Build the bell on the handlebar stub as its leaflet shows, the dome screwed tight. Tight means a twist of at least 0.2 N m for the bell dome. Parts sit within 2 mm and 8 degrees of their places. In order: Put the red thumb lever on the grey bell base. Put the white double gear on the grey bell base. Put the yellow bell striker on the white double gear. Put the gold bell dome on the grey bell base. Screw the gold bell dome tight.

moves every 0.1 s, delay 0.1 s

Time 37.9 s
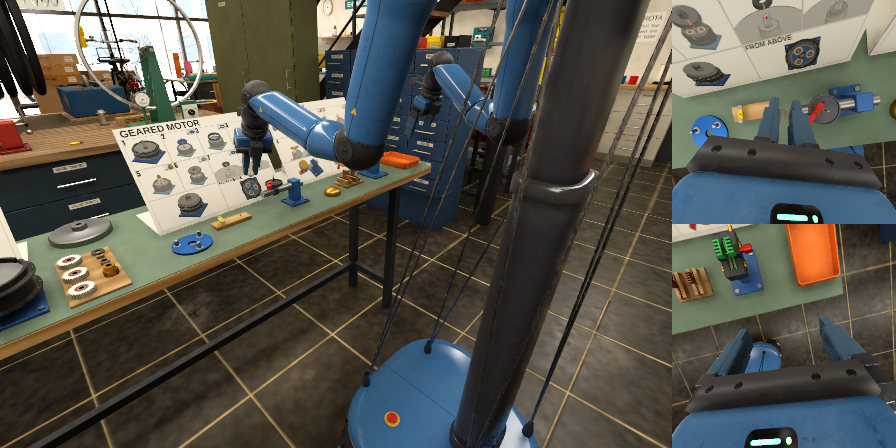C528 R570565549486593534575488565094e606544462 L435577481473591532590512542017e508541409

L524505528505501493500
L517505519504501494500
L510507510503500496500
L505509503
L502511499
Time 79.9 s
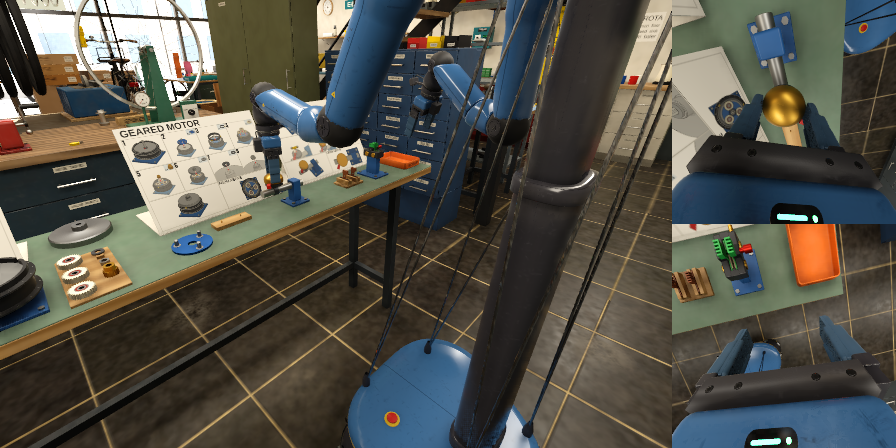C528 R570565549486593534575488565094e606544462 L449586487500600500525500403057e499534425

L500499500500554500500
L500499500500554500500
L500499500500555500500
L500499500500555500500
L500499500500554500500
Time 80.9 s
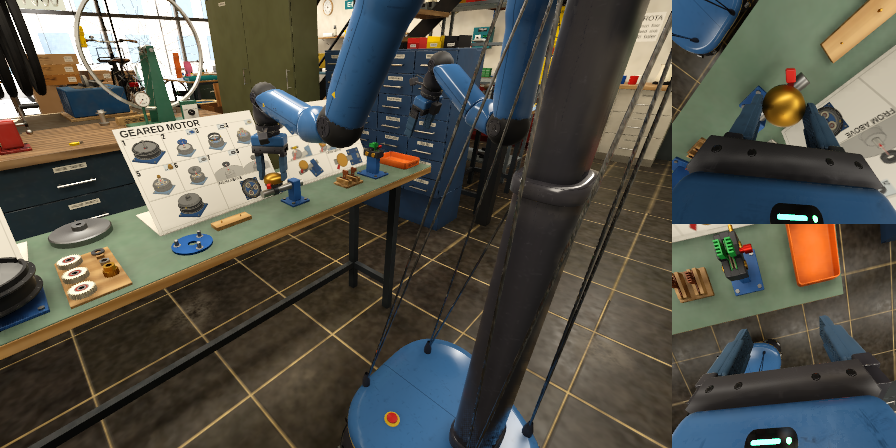C528 R570565549486593534575488565094e606544462 L449586487500600500403500526057e499534425

L500499500500554500500
L500499500500555500500
L500499500500555500500
L500499500500554500500
L500499500500554500500
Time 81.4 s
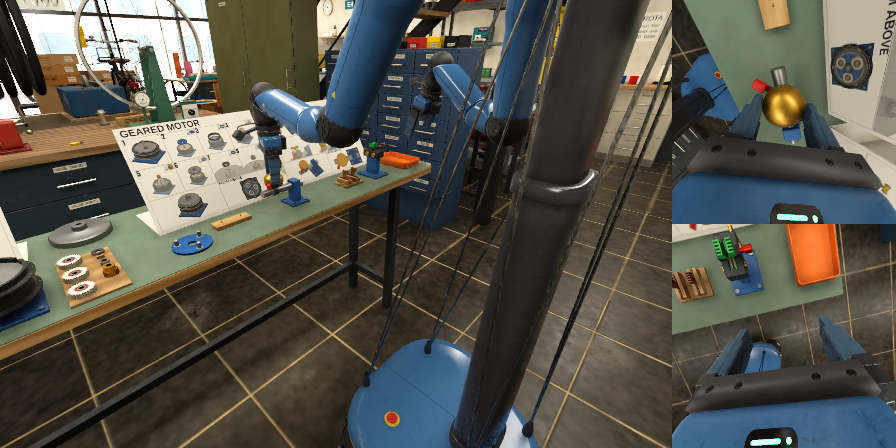C528 R570565549486593534575488565094e606544462 L449586487500600500483500599057e499534425

L500499500500555500500
L500499500500551500500
L500499500500531500500
L500499500500511500500
hold
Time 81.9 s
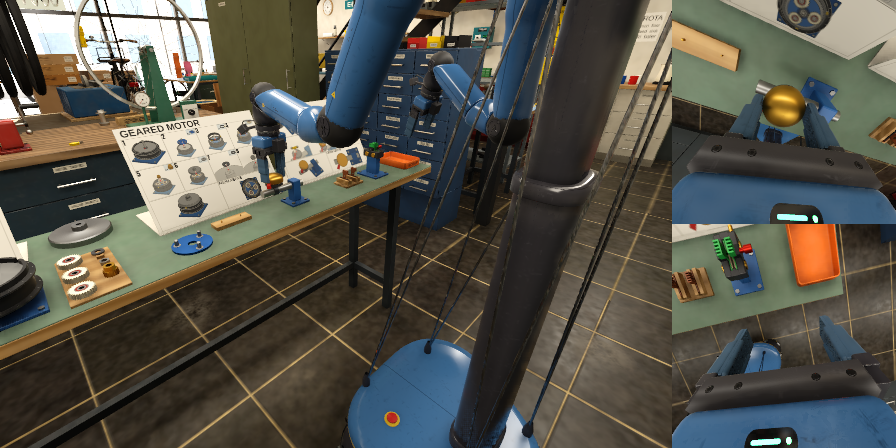C528 R570565549486593534575488565094e606544462 L449586487500600500559500581057e499534425

hold
L500499499500500500510
L500499499500496500500
L500499499500477500500
L501499500500457500500
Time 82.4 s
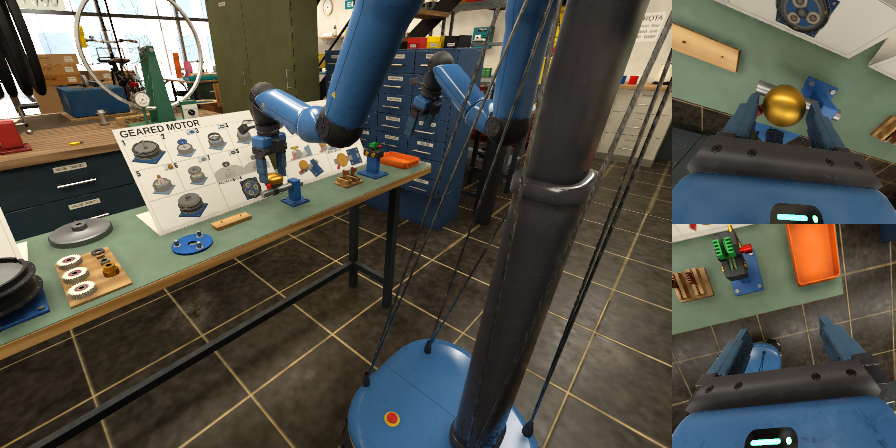C528 R570565549486593534575488565094e606544462 L449586487500600500546500589067e499534425

L501500500500448500500
L500500500500446500500
L500500500500446500500
L500500500500446500500
L500499500500447500500
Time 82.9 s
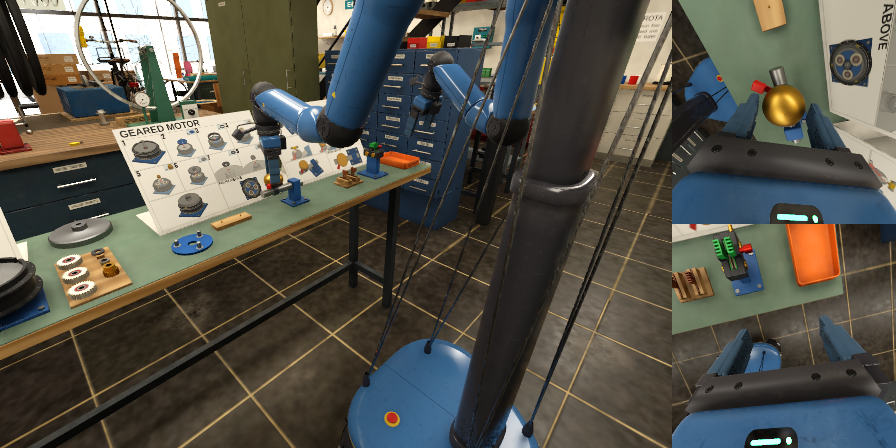C528 R570565549486593534575488565094e606544462 L449586487500600500458500591067e499534425

L501499499500447500500
L501500499500447500500
L500500500500446499500
L500500500500446499500
L500500500500447500500
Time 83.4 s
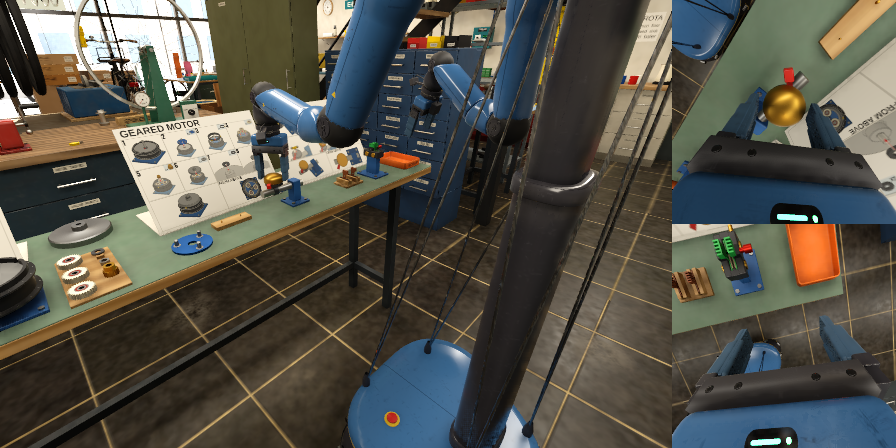C528 R570565549486593534575488565094e606544462 L449586487500600500400500502067e499534425

L500500500500447500500
L500499500500446500500
L500499500500446500500
L500500500500451500483
L500500500500469500500
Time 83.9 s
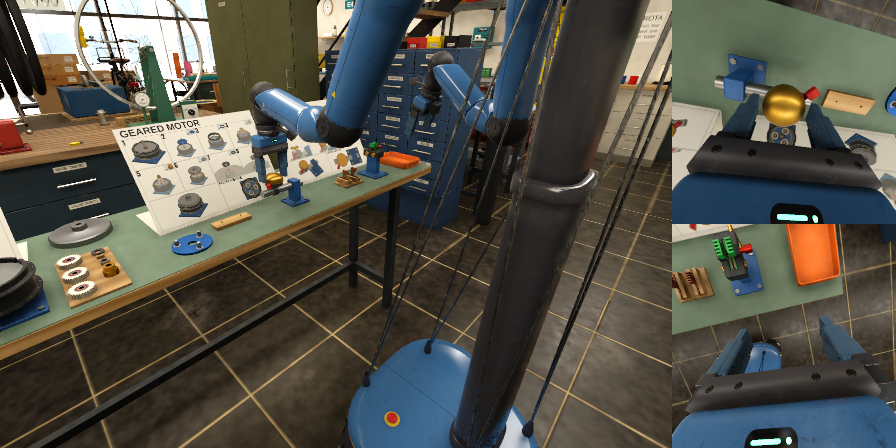C528 R570565549486593534575488565094e606544462 L449586487500600500437500422067e499534425

L500500500500489500500
L500499500500498500500
hold
hold
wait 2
L500499500500520500500
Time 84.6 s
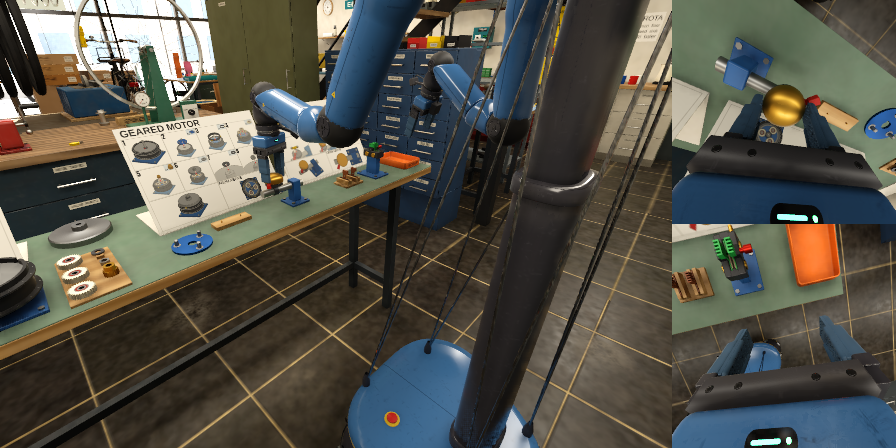C528 R570565549486593534575488565094e606544462 L449586487500600500453500412058e499534425

L500499500500541500500
L500499500500548500500
L500499500500548500500
L500499500500547500500
L500499500500548500500
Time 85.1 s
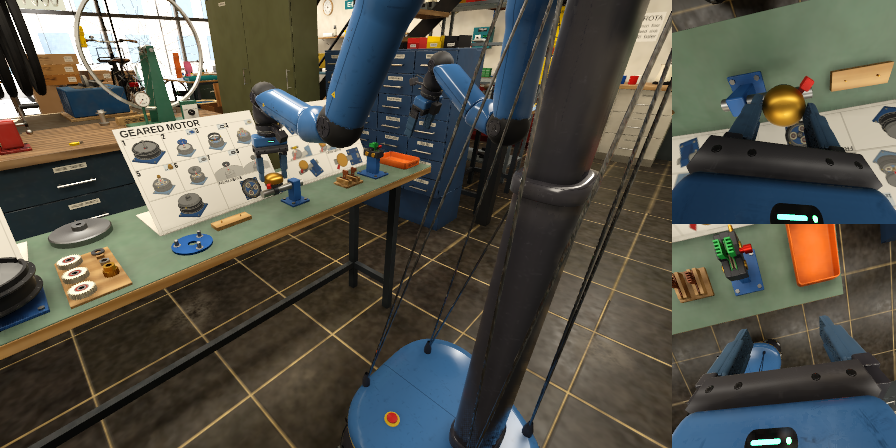C528 R570565549486593534575488565094e606544462 L449586487500600500403500477058e499534425

L500499500500548500500
L500499500500548500500
L500499500500548500500
L500499500500548500500
L500499500500547500500
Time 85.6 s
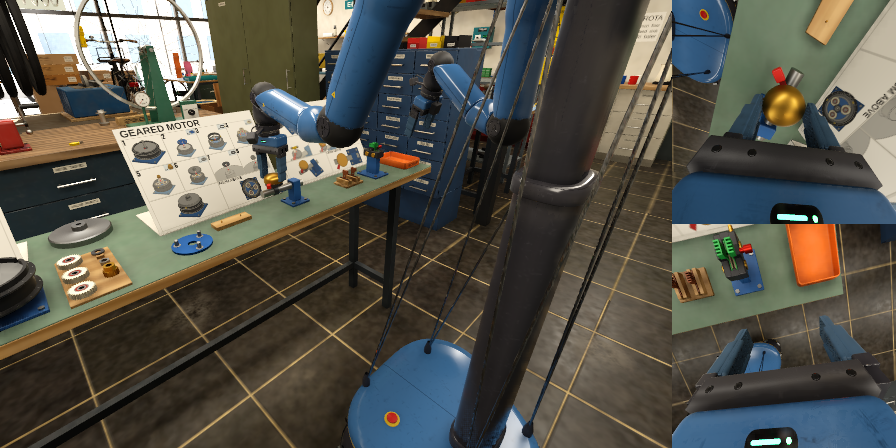C528 R570565549486593534575488565094e606544462 L449586487500600500423500563058e499534425

L500499500500546500500
L500499500500538500500
L500499500500528500500
L500499500500516500500
hold
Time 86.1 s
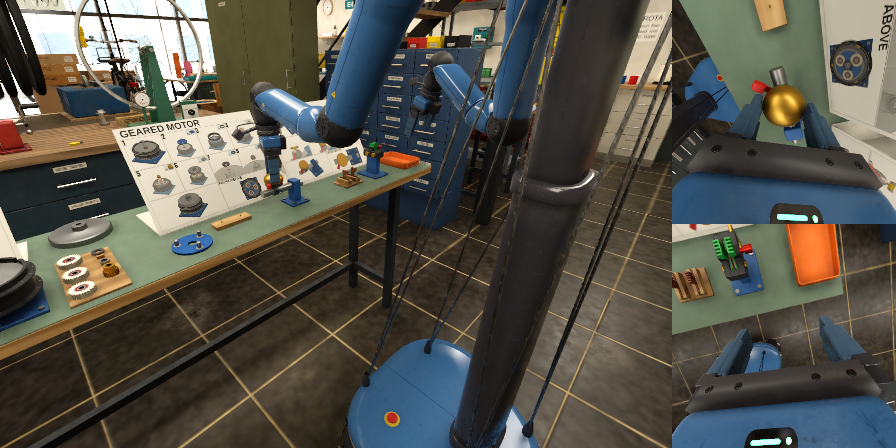C528 R570565549486593534575488565094e606544462 L449586487500600500470500595058e499534425

hold
L501499500500503500519
hold
hold
hold
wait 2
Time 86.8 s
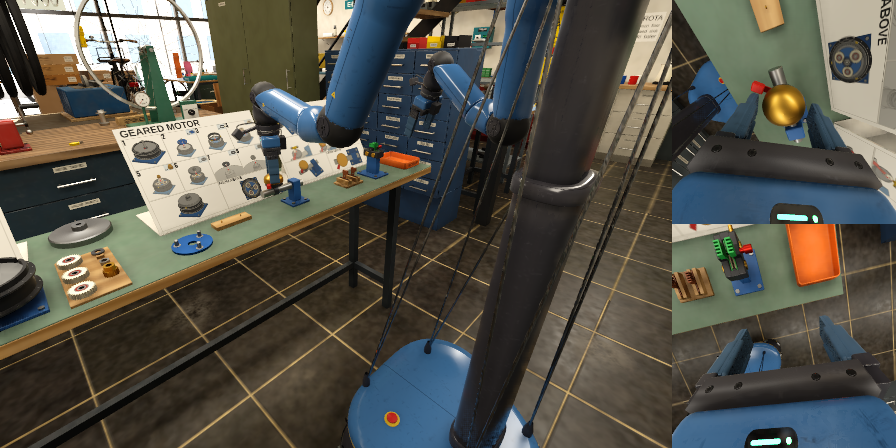C528 R570565549486593534575488565094e606544462 L449586487500600500472500596076e499534425

L500499499
L500492499
L500482499
L502472497503500502500
L506468492506500505500
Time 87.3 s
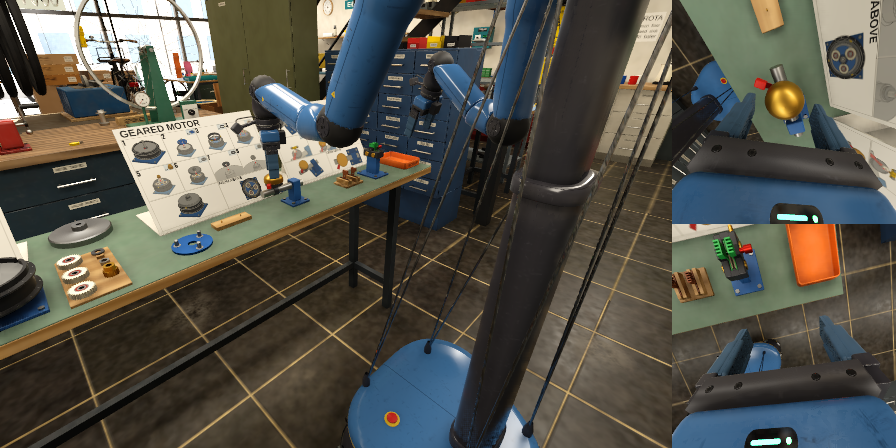C528 R570565549486593534575488565094e606544462 L449580487499600501473499596076e499534425

L512469485510500509500
L517472480514500512500
L517476479515500512500
L515480481514500511500
L511486486510499508500
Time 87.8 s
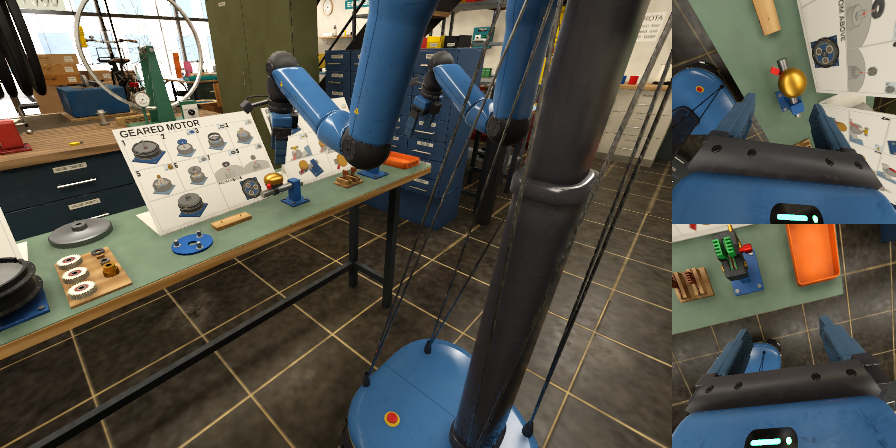C528 R570565549486593534575488565094e606544462 L457564477479594526476470592076e515543406

L507492492506499505500
L503496497503500502500
hold
hold
hold
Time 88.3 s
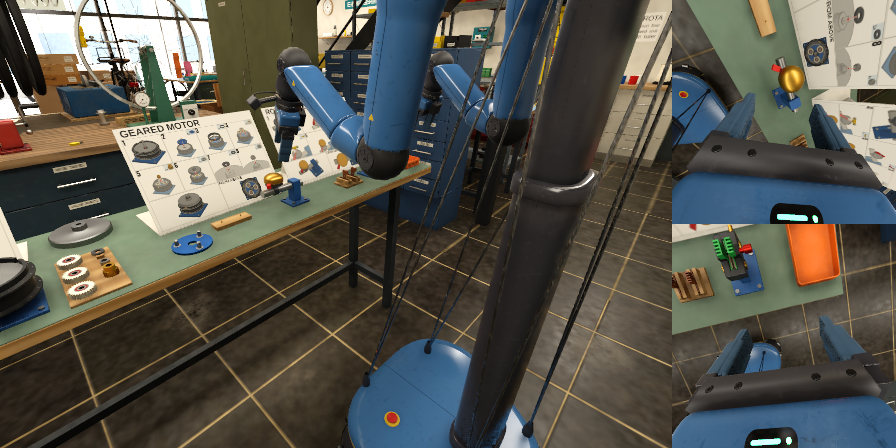C528 R570565549486593534575488565094e606544462 L459561475475592531477463590076e519544401

hold
hold
hold
hold
hold
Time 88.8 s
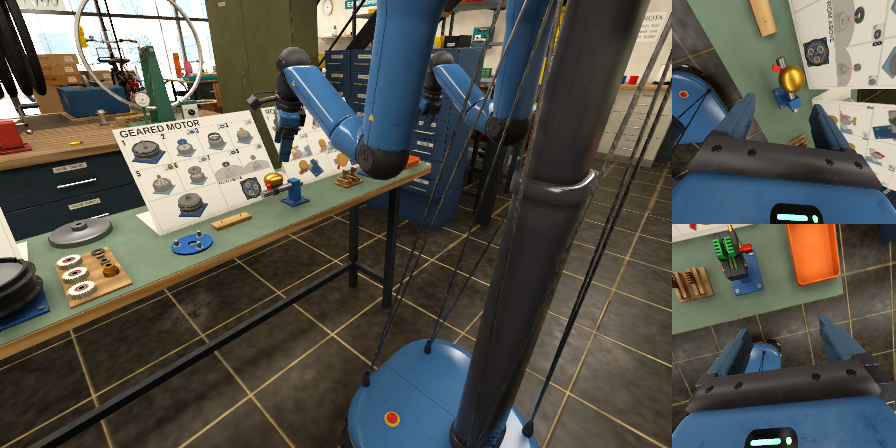C528 R570565549486593534575488565094e606544462 L459561475475592531477463590076e519544401

hold
hold
hold
hold
hold
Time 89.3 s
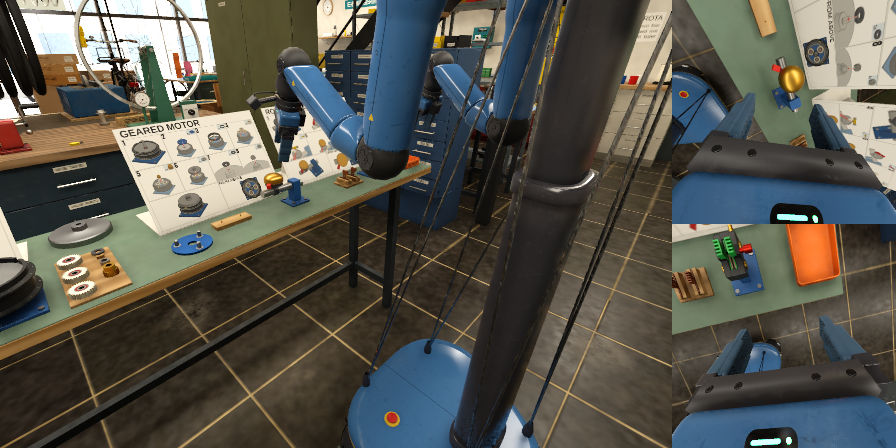C528 R570565549486593534575488565094e606544462 L459561475475592531477463590076e519544401

done
